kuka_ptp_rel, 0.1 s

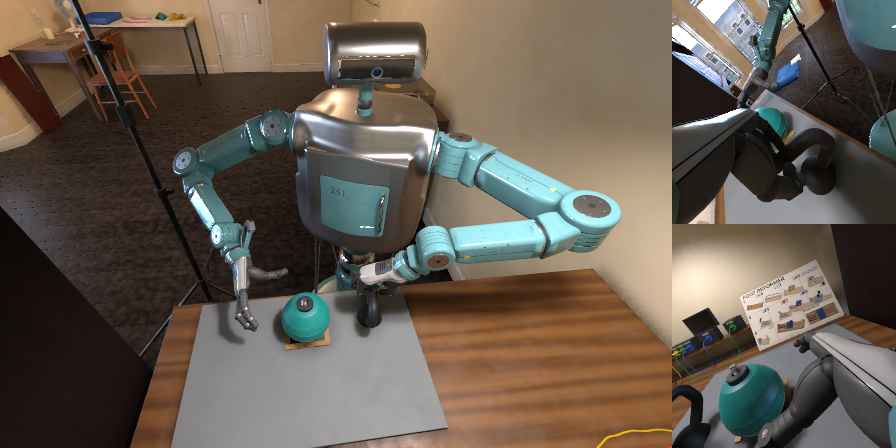R joints 40 65 -64 122 25 -9 107, 443 -112 918, 1 91 -41, 100 -1 0, 96, tips 15 -36 106, 21 130 107, 4 130 108. L joints 102 56 -106 131 85 -42 -4, 368 115 932, 0 0 -100, -21 98 0, 12, tips 17 -26 107, 18 -63 108, 6 -44 74. Torso joints 282. Base. Camera 820 150 1566, -71 -21 -67, -29 96 1

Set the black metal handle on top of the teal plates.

R: PTP_REL {A1 0.02, A2 0.02, A3 -0.03, A4 -0.04, A5 0.02, A6 0.06, A7 0.00}
L: PTP_REL {A1 0.00, A2 -0.05, A3 0.00, A4 -0.02, A5 -0.01, A6 -0.01, A7 0.04}
L: GRIP(8.3)
L: SET_thumb({thumb_x 0.5, thumb_y -1.8, thumb_z 0.0})
